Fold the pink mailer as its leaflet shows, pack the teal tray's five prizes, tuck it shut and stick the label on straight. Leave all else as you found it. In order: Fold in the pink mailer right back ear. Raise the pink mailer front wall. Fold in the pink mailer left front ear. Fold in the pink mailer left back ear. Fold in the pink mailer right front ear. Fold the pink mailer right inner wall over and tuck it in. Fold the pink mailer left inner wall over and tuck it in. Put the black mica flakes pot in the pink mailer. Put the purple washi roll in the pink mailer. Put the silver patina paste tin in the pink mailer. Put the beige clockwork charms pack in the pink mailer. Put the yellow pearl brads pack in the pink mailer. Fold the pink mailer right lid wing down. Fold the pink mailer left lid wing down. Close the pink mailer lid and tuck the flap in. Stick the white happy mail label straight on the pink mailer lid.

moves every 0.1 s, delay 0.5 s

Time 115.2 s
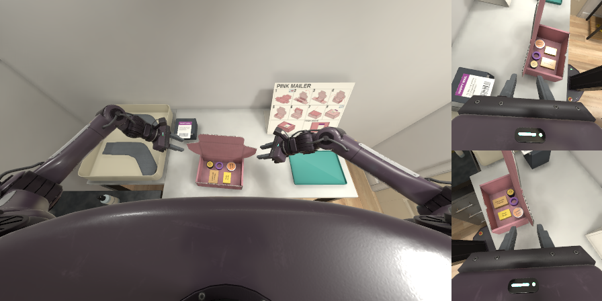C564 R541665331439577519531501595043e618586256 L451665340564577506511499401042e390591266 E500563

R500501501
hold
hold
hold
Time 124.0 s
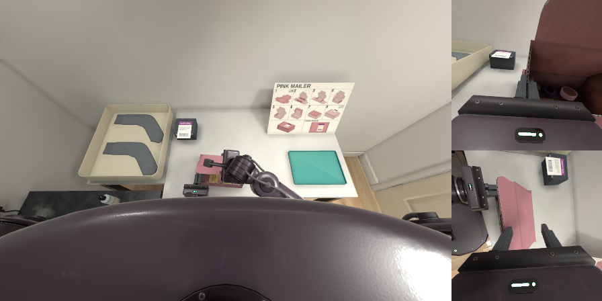C563 R497659312475587542510459591061e585617236 L469690319506508599600497494002e436619217 E500563

R501521506498502498500
R501517509500502498493
R501514509502501498500
R502512508503501498490
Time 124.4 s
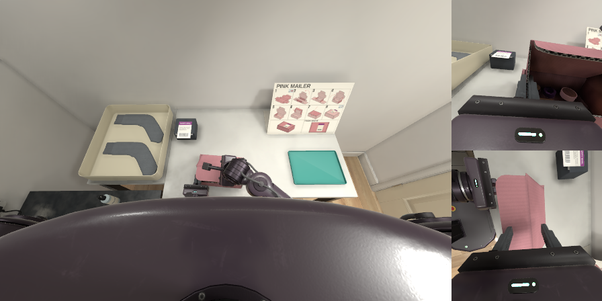C563 R497669310477591534510468594058e578619233 L469689319506507600600496494002e437619218 E500563

R503510508503501498500
R502509507505502497490
R501507507510502495490
R503507504510501496492
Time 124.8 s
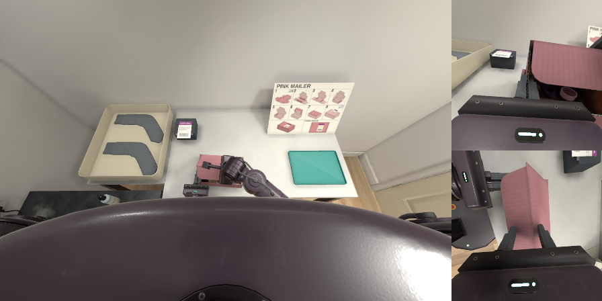C563 R497676314481592533510468594046e576620237 L469690319506508600600497494002e437619218 E500563

R503506502505501498500
R503506499501501499490
hold
R502506497499500500505
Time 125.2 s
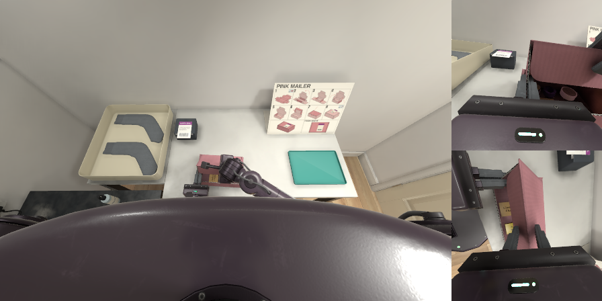C563 R497677317485590541510461591032e579619243 L469690319506508600600497495002e437619218 E500563

hold
hold
R500500499500500500500 L500499499500500500500
hold
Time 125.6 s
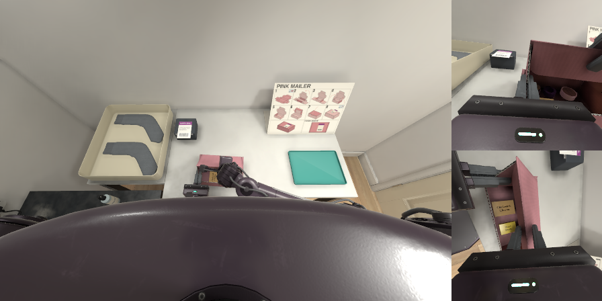C563 R497677318488587548510453588022e584616253 L469690319506507600600497494002e437619218 E500563

hold
R500499499
hold
hold
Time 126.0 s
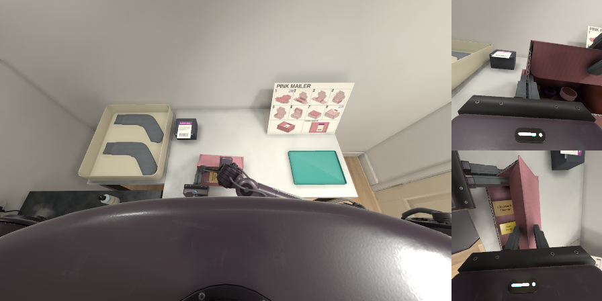C563 R497677317488587548510453588029e584616253 L469689319505508600600497495002e437619217 E500563

L500500498500500500515
L500501499500500500514
hold
L500500498
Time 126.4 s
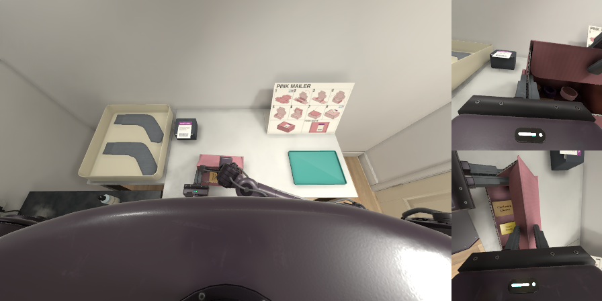C563 R497677318488587548510453588029e583616253 L469689319505508600600497495002e437619217 E500563

hold
hold
L500499497
L499497480
L496494462500501502503
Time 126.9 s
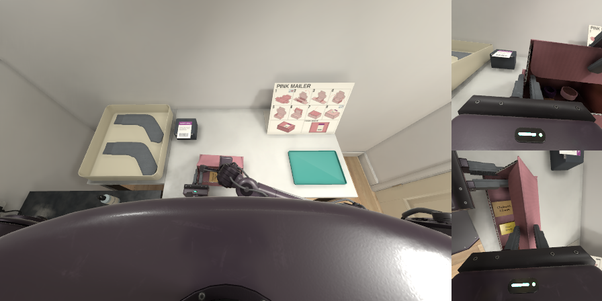C563 R497677318488587548510453588029e583616253 L469690319505508600600497495016e437619217 E500563

R502502501500498500500 L482494470499502514500
R503505502500496500500 L467495493498503527506
R502512498506497500500e504498502 L459496511497504535500
R500517493514499499500e502496514 L458496519496504538500
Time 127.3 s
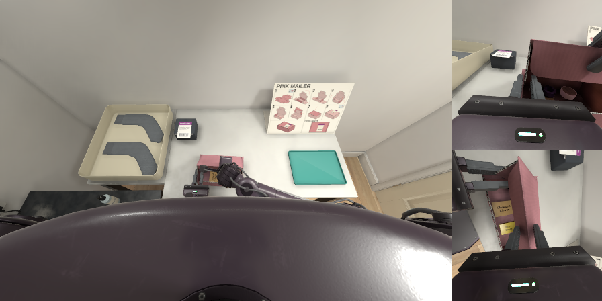C563 R497677318488587548510453588029e583616253 L469689318505508600600497495016e437619217 E500563

R501519491519500498500e493498518 L466498526496504538500
R501520491521500498500e483503512 L474500533496503536500
R501519492520500499500e477507503 L485503542496503535500
R502517493518500499511e476509497 L495505549496504533500
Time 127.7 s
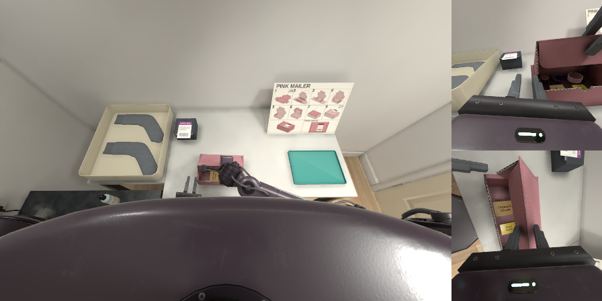C563 R497679318486585551507450586030e585616253 L456687311506513599594531490022e423614212 E500563

R501512493502500500500 L501506552497503531500
R501506492481500501526 L502506552497503530500
R500501491471500502500 L503506551496503530500
R500499490471500502500 L503506550496503530500
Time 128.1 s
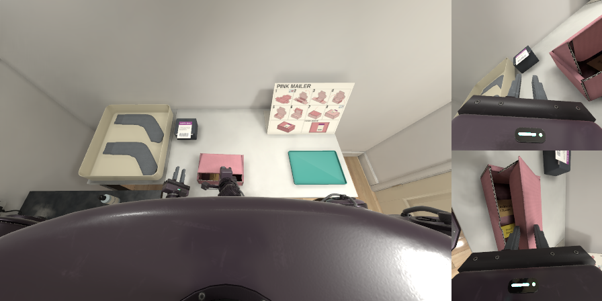C563 R498687315488567573505427568029e579616257 L445687325502521598563576482022e414614222 E500563

R500500488473500502519 L501504540497502523500
R500500487475500502500 L500501519498501511500
R501503488481500501500
R501510489490499500500 L499499497500500500500
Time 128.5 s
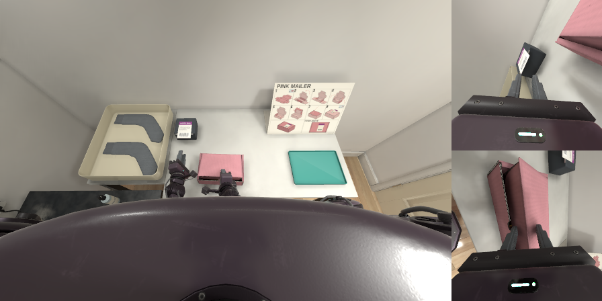C563 R497690312487578561507439579053e582616255 L445690348496525597521595476022e419618239 E500563

R500515493 L500499498
R500516497
R500515499
R500512499
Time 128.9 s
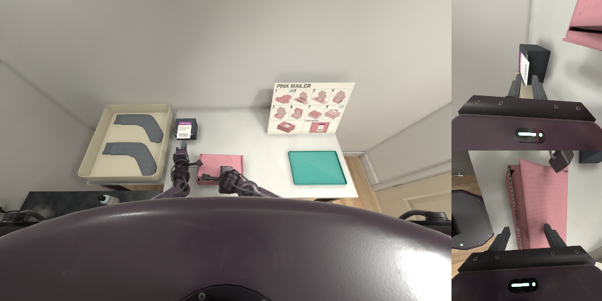C564 R497690307485594530508471595073e579619241 L445692359493526596500596474022e423619247 E500563

R500509499
hold
hold
hold
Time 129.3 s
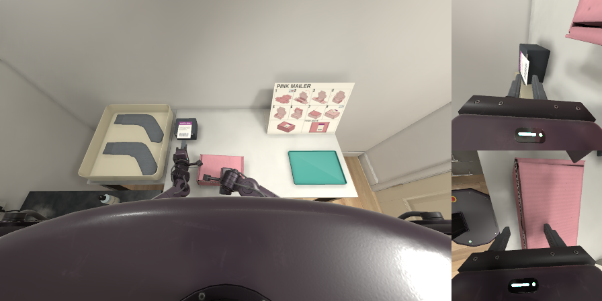C563 R497697306485595527507473596072e577620241 L446692359493526596500596474022e424619248 E500563

hold
hold
L500500499
hold
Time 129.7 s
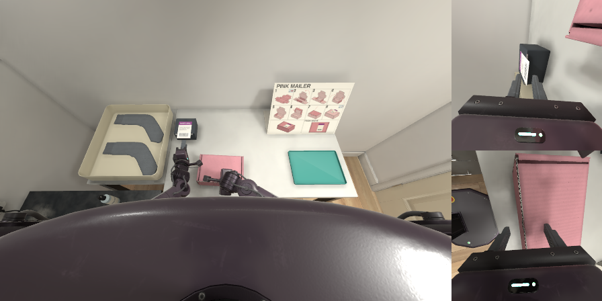C563 R497698306485595528508473596072e577620242 L446692359493526596500596474022e424619248 E500563

L500500499
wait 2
R500498499 L496502510
R500491499 L493505521
R500477500 L492504528
R503466502499500500478 L493504525500500500478
R512470512496500500500 L497502514
R521482522493501500460
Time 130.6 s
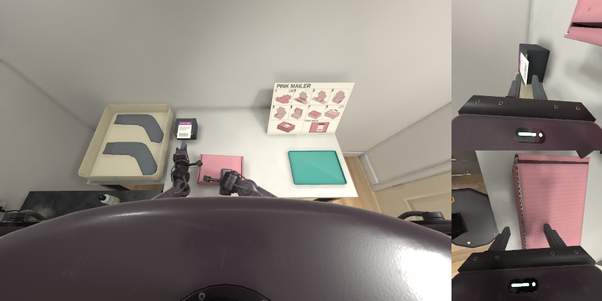C563 R497698306485595528507473596072e577620242 L445692361493526596500596474022e425619250 E500563

R528490527492501499460 L499499499
R530493530492500499460 L499499499
R531493532491500499460
R529494529492501499468
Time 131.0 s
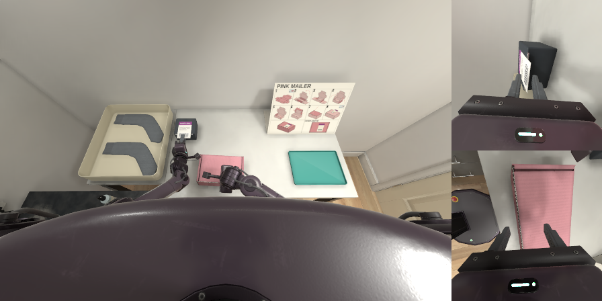C564 R499687308485596525507476597072e577620237 L442694370493526596500597474022e431618258 E500563

R518497518495501499500
hold
R501499500
hold
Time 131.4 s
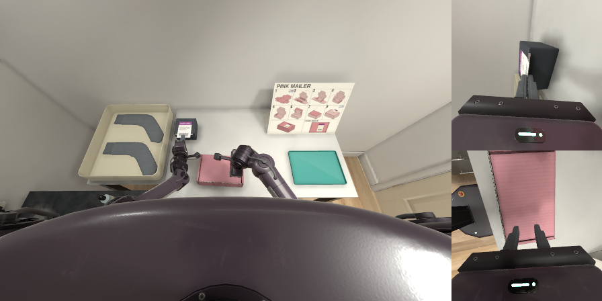C563 R512683321485598513508488599032e560623237 L442693371493525597500597475001e431618259 E500563

hold
hold
hold
hold
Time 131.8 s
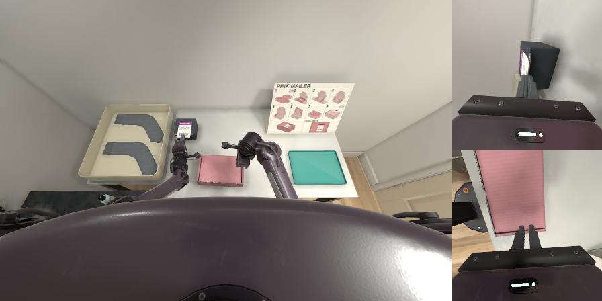C563 R516682326486599508508493599000e554623240 L442694371493525597500597475001e431618258 E500563

R500500500
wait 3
L501491494
L503478489496500501500e465495482
L508467478494500500500e453490477
L512464471493500500500
L521473464494501500500
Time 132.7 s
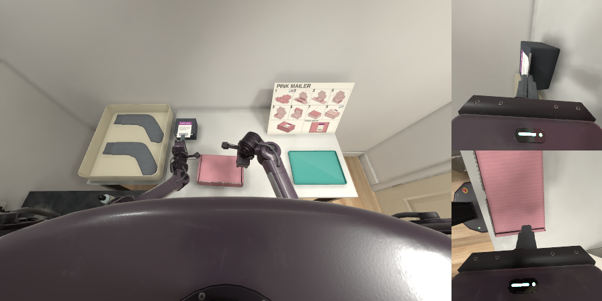C563 R516682326486599508508493599000e555623240 L442693371493524597500597475000e431618259 E500563

L530483461496502500500
L535492458498502500500
L538496456499501500500
L539497455499501500500
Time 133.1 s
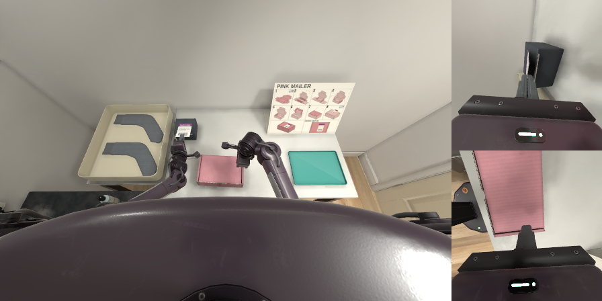C564 R517682325486599508508493599000e555622239 L444684364492531595500595469000e414615248 E500563

L539497455498501500500
L539497456498501500500
L540499459499502500500
L544504465499502500500
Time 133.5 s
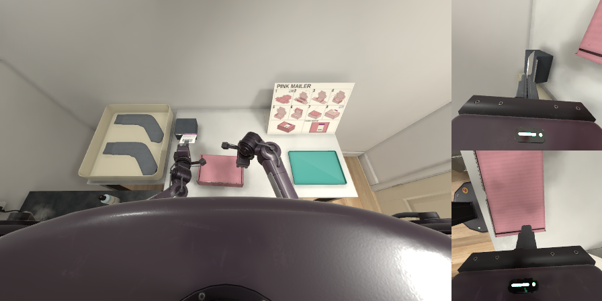C563 R517683326486599508508493599000e555623240 L456677347494537593499593463000e412615239 E500563

L548509472499501500500e536510495
L552513478498501500500
L550514483
L531509489
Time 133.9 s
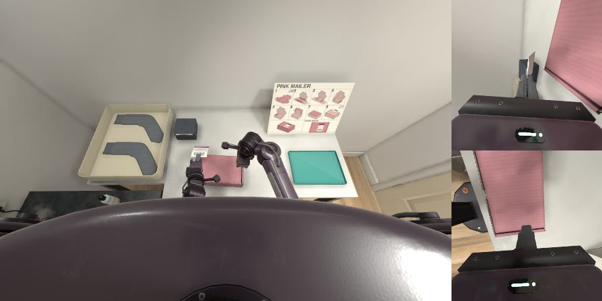C563 R516682326486599508508493599000e555623240 L473676328496540592498592460000e418618230 E500563

L510502496
hold
hold
hold
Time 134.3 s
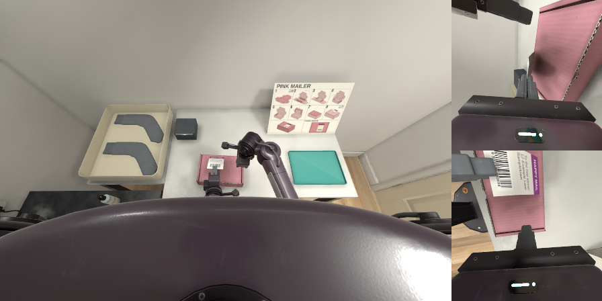C563 R516683326486599508508493599000e555623240 L491680317498542591497591458000e431621229 E500563

hold
L500506498
R497501500 L499514497
R482505505 L498518496
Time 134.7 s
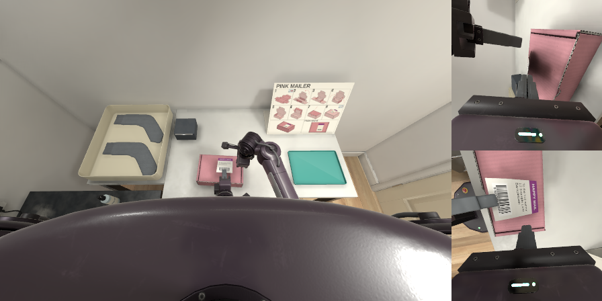C563 R516683326486599508508493599000e555623240 L499682314498542591497591458000e438622228 E500563

R466509510500499500500 L499518495
R460512511 L499515496
R463514510 L499512497
R477517506 L499506497
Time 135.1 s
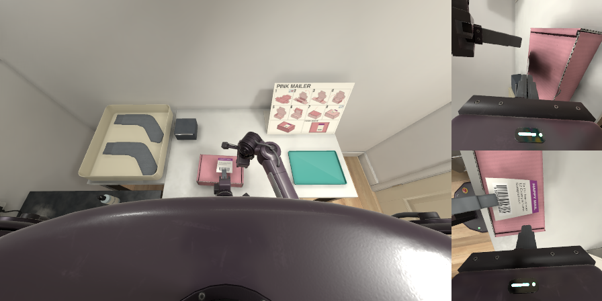C563 R516683326486599508508493599000e555623240 L499684314498542591497591458000e439622228 E500563

R490520502
R498518499
R501512499
R501506499
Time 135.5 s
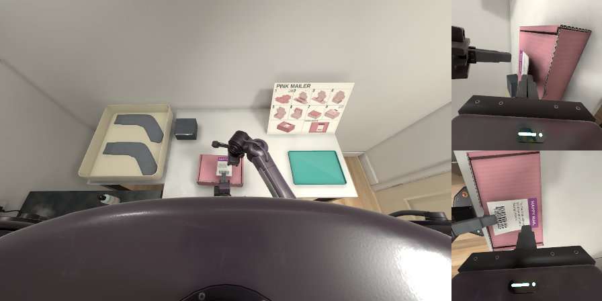C563 R502687330486599508507493599000e553621251 L499692313498542591497591458000e443622228 E500563

hold
hold
L500500500
R501504499
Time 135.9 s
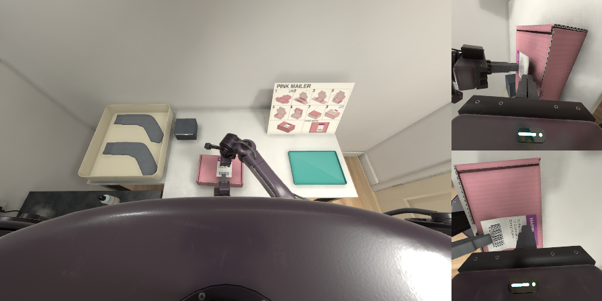C563 R498695332486599508508493599000e553620255 L499693312498542591497591458000e443622228 E500563

hold
hold
L500499500500500500514
hold
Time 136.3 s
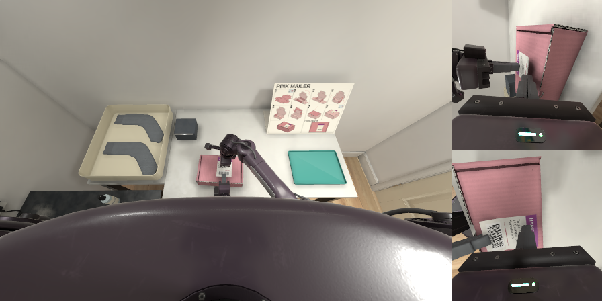C563 R498695332486599508508493599000e553620256 L498693313498542591497591458000e443622229 E500563

hold
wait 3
L497498492499501500500
L490489475498502499500
L478483464496505497506
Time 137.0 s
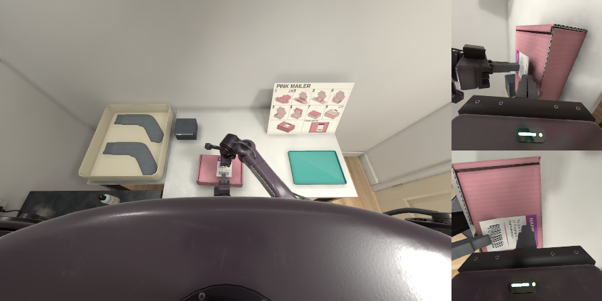C563 R498695332486599508508493599000e553620256 L499693313498542591497591458011e443622229 E500563

L462482473493509495500e430481478
R501503498 L451483484491512493505e417469487
R500497498 L447482489491513492500
R500492496 L447482489491514491505
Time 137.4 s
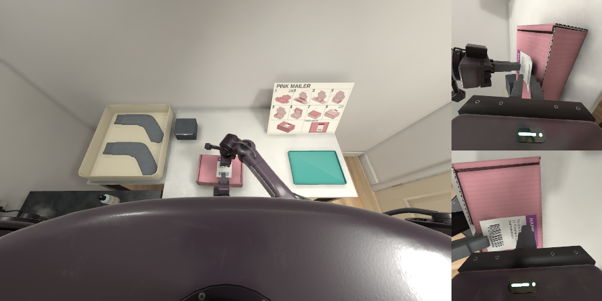C563 R498695332486599508507493599000e553620256 L497692311499543590497590457014e442622228 E500563

R499491482 L447482487490514491500
R500496468 L451483487490513492500
R501502474 L470489491494508495500
R501505490 L491496496498503499500
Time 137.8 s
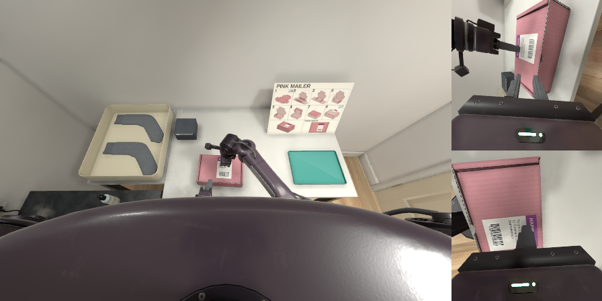C563 R498695332486599508508493599000e553620256 L478683300518554582498584446025e405609221 E500563

R501508499 L501499500
R502509501
R501506500
R501503499
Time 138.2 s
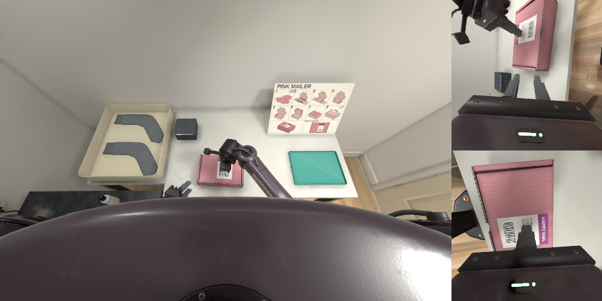C563 R498693323487599508507493599000e557622248 L459677295538561570496576436030e380584228 E500563

R501498499
R501492496
R499491481
R499495467
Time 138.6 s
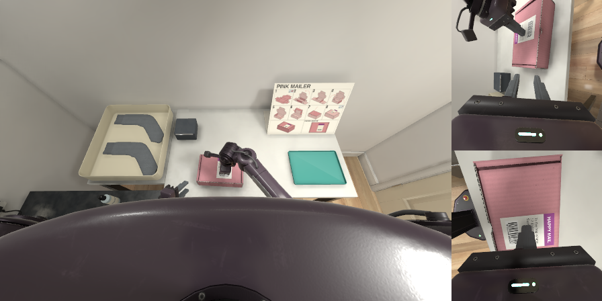C563 R498696323486599508507493599000e557622249 L458677296538561570496576436030e379584229 E500563

R500501473
R501505490
R500509500500499500500
R500510502
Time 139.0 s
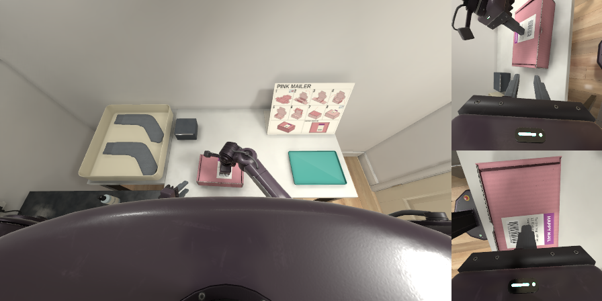C564 R498693319486599508508493599000e558622245 L458677295538561570496576435030e380584228 E500563

R501506500
R502501497
R506482496
R513462495502500501514
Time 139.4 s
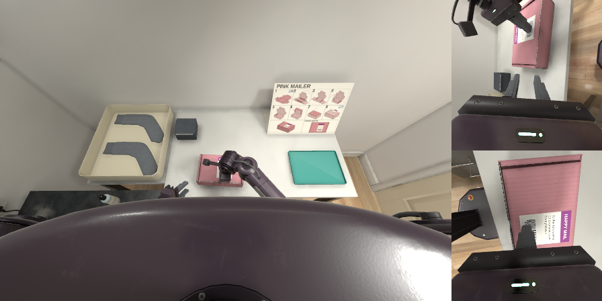C563 R497695314486599508507493599000e561622242 L458677296538561570496576436030e379584229 E500563

R530462491505500503511
R548475486507500504520
R557481484508499504500
R559482484508499504530
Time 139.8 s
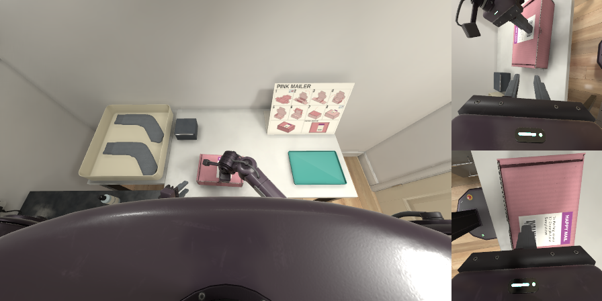C563 R498693313486599508507493600000e561622241 L458677295538561570496576435030e380584228 E500563

R558483485508499505500e510485452
R554484486508499504500e506484458
R533490490
R512496496
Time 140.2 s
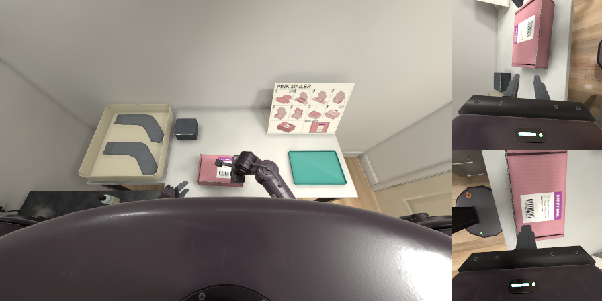C563 R515680308481597518507483598007e569620223 L458677295538561570496576436030e380584228 E500563

R502499500500500500500
R500500500
hold
hold
